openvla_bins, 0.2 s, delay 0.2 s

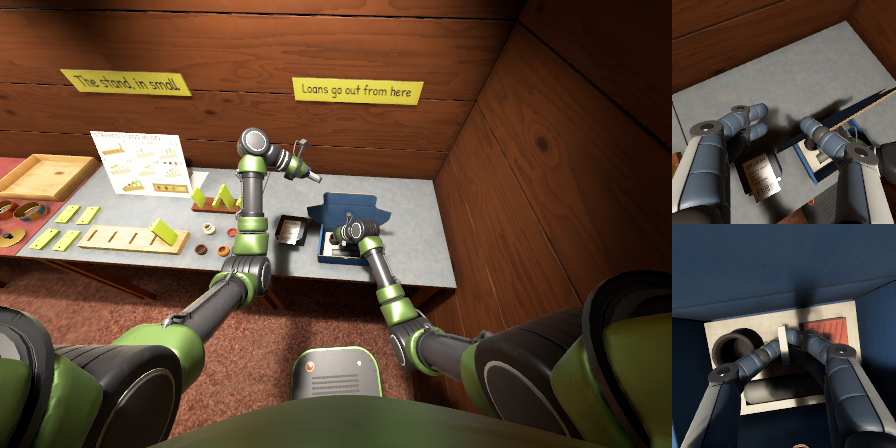R 46 64 961, 10 22 97, 99 9 -12, 2, tips 0 -10 145, 12 9 146, -12 10 147. L -83 -171 785, 37 2 93, 79 51 -33, 35, tips 0 26 145, 12 -26 147, -12 -26 147. Base. Head -3 56. Camera 1685, 0 -56 -83

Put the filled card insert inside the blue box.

129 124 121 130 128 128 21 128 126 128 128 131 128 128 131 128 155 140 124 159 155 150 51 128 128 128 128 127 128 128 127 128 128 128 128 128 128
